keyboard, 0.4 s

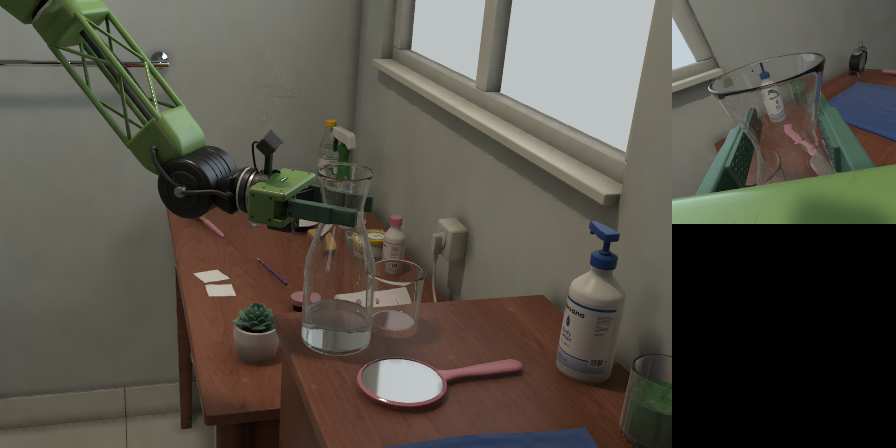R 53 354 977, 94 0 -35, -35 -2 -94, 57. Base. Camera 745, 2 36 93, 100 -6 0

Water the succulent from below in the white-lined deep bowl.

> z40
